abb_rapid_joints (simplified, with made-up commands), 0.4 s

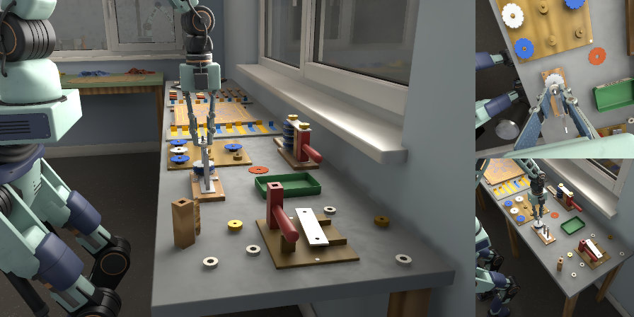R joints 25 28 25 123 -21 33 -76, 430 -29 111, 0 0 -100, 100 0 0, 23. Torso joints 336. Base. Camera 366 -1000 384, 15 93 -33, 99 -16 -1
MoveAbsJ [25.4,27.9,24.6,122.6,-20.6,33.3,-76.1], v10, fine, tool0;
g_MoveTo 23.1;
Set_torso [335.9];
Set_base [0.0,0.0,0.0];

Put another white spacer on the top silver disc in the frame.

MoveAbsJ [21.6,33.9,20.2,122.8,-25.0,26.9,-72.2], v150, fine, tool0;
g_MoveTo 18.4;
Set_base [0.1,-0.1,0.0];
